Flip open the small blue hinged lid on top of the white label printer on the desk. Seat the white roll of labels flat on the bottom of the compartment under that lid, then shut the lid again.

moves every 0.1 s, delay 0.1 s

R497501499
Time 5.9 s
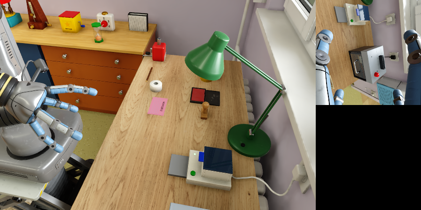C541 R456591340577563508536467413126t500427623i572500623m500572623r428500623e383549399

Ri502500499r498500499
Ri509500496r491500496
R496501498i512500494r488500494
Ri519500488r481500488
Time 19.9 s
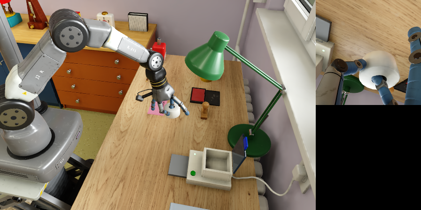C541 R513656413531595493550490586014t500487623i577500621m500514623r424500622e437566395

R524498445497508498500i498500501
R526499445498508497500
R529499447498509497500
R531501450498509497500
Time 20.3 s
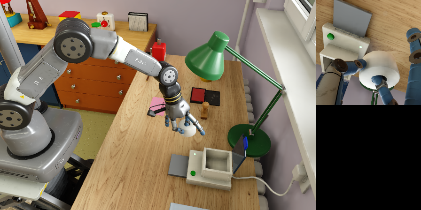C541 R526655389532594487560491580014t500487623i575500622m500514623r425500622e443570386

R533502453498508497500
R532503463498507498500
R528505473498505499500
R517506484499504499500
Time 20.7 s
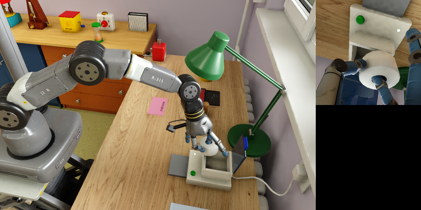C541 R542656373532593481568492573014t500487623i575500622m500514623r425500622e453584380

R508503492499503499500
R501500496
hold
hold
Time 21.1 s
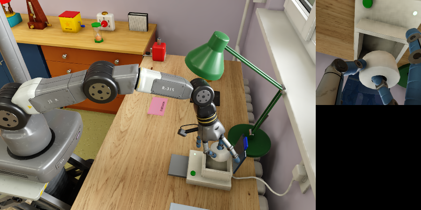C541 R548656370532593479570492571014t500487623i575500622m500514623r425500622e457594379

hold
hold
R488501499500501499500
R488504497500503498500
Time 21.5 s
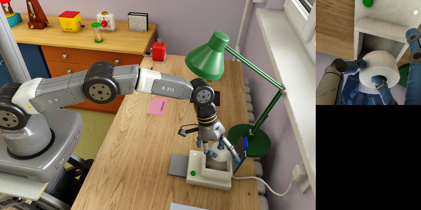C541 R548656370532592479570492571014t500487623i575500622m500514623r425500622e457593379

R486509495499504499500
R485514496499503500500
R487517498
R488519499
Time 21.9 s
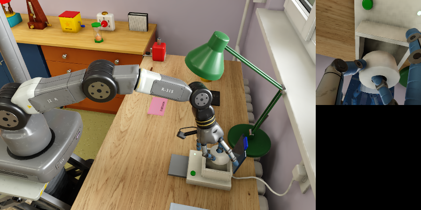C541 R547660369533592477572491568014t500487623i575500622m500514623r425500622e457593380

R488522499
R488520499
R489516499
R488513499
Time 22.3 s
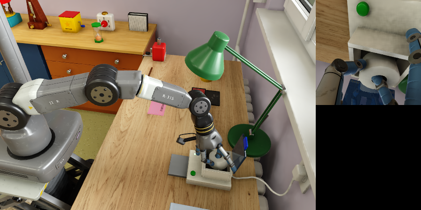C541 R547667369533592477572491568014t500487623i575500622m500514623r425500622e458596380

R488511499
R488509498
R488507498
R488504499
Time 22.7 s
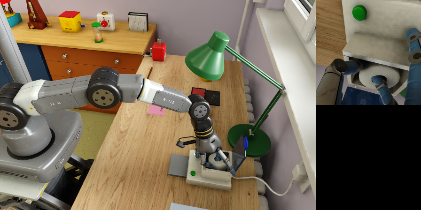C541 R547671369533592477572491568014t500487623i575500622m500514623r425500622e458599380

hold
hold
hold
hold
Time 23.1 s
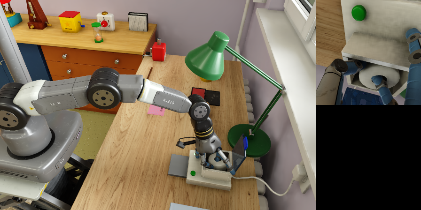C541 R548671369533592477572491568014t500487623i575500622m500514623r425500622e458599380

R487504498t500508496m500487494
R487506498t500503499m500496498
R487505499t500499500m500501500
Rt500497500m500503500
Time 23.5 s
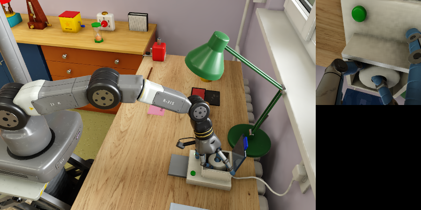C541 R547671369533592477572491568015t500486623i575500622m500515623r425500622e458599380

R488504499500500501500
hold
hold
hold
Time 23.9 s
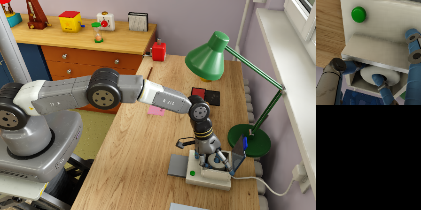C541 R547671369532592478573492568019t500485622i574500623m500517623r425500622e458599379

Rt500498501
R490501499t500492501i505500498m500505500r496500498
R490491499t500483500i511500494m500511500r488500494
R490479499501502498500t500482500i519500488m500511500r485500491
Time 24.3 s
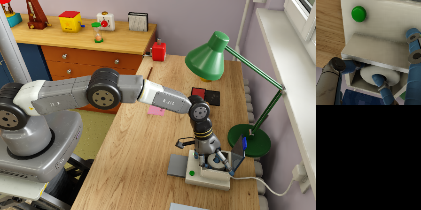C541 R547670369532592477573492568029t500478623i579500621m500521623r421500620e458598379

R492467499504506492500t500488500i515500490r486500491
R494462499508511486500t500497500i511500492r492500494
R496462498510515484500t500503500i506500495r493500495
R502462497512516483500t500504500r495500495
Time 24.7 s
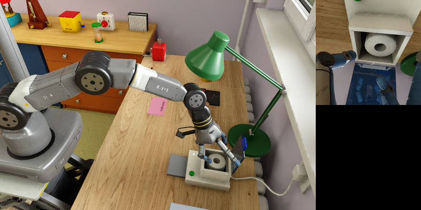C541 R548655369543588481577475558047t500467623i593500611m500528623r408500613e454586379

R512464496513517481500r497500497
R521468494513518480500r497500497
R525486494511515483500r498500498
R524507494508512487500r498500498
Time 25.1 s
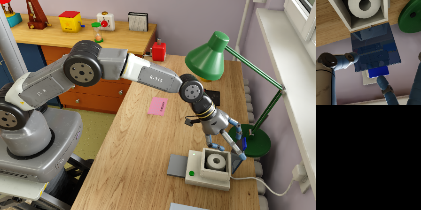C541 R556640368562577484577444530044t500471623i596500609m500529623r408500612e450578377

R514520496505507492500
R502522498502503496500r498500498
R494514499
R492505500
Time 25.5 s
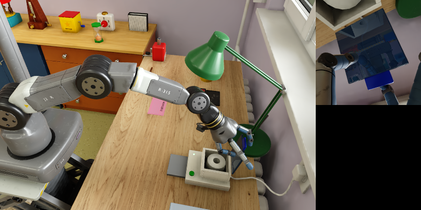C541 R564648367568572483574435519044t500471623i596500609m500529623r410500614e455587377

hold
hold
hold
hold
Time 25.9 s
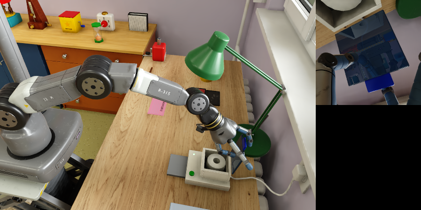C541 R564648367568572483574435519044t500471623i596500609m500529623r410500614e455587377

R492502499
R491502499
hold
hold
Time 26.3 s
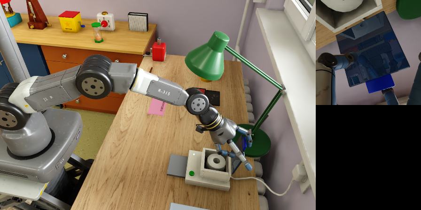C541 R564648367568572483574435519044t500471623i596500609m500529623r410500614e455587377

R483499501499501501500
R472497503500502502500
R465498506500504502500
R462502507500504502500
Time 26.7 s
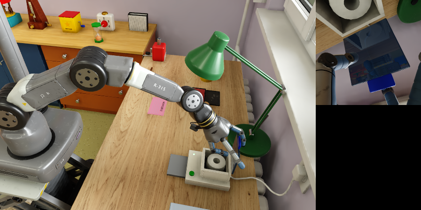C541 R557647368566573482575437518045t500471623i596500609m500529623r410500614e452582377

R462507508500504502500
R464511508501505502500
R467516507501505502500
R469520506501505502500
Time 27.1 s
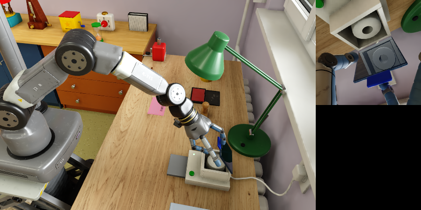C541 R543650371562575478578439513045t500471623i596500609m500529623r410500614e445571380

R471524505500505502500
R474526504500505502500
R478528504501504502500
R482528502501504502500
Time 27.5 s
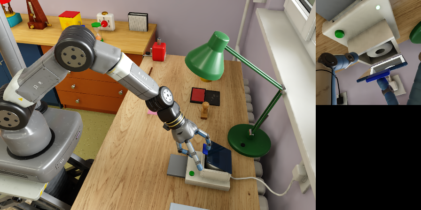C541 R534660373559577475580441507045t500471623i596500609m500529623r410500614e444570382

R487523501
R490517500500502500500
R491512499500502500500
R493509499
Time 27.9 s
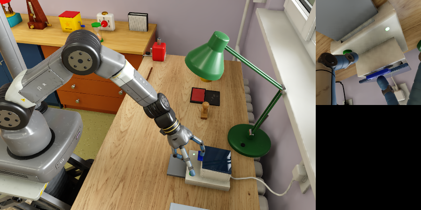C541 R531668374557578473581442503046t500471623i596500609m500530623r410500614e447574384

R493509499
R493510499500500501500
R493512499m500496500
R493513499m500494500
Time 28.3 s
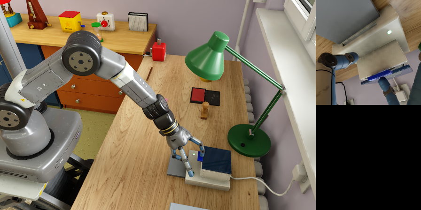C541 R530669374557577473581441503049t500471623i596500609m500533623r410500614e447575384

R492514499m500493500
R492513499m500492500
Rm500490500
Rm500488499
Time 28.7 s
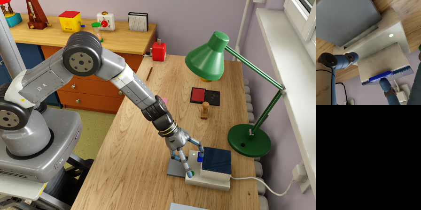C541 R529670374558577473580440503051t500471623i596500609m500536623r410500614e448575384

R494512499m500486499
Rm500485499
Rm500484498
Rm500483498
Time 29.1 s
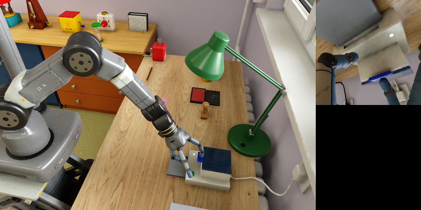C541 R530670374558576473580440505050t500471623i596500609m500535624r410500614e448575384

Rm500482498
R493509499t500488500m500495499
R491500500t500485500m500501500
R487488502m500503499
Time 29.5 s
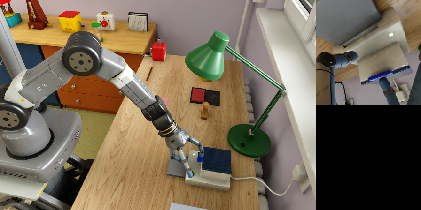C541 R529670374558577473581441504056t500465623i596500609m500534624r410500614e447575384

R480474503t500494500m500506500
R474468505500500500500m500509500
R471471507m500508500
R472477508
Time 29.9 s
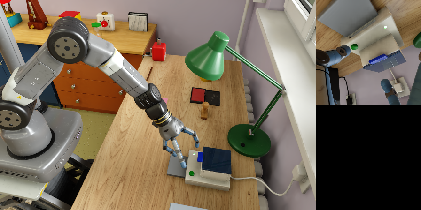C541 R522659377557578473581442503070t500456623i596500609m500540624r410500614e440566384

R476484506
R482490504
R489497501
hold
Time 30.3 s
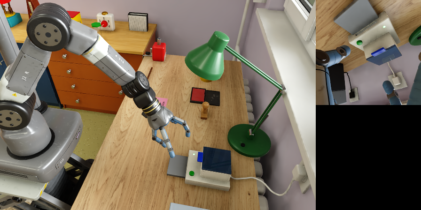C541 R514651379556578473581442503074t500456623i596500609m500544623r410500614e430558385

R497502499
hold
hold
hold
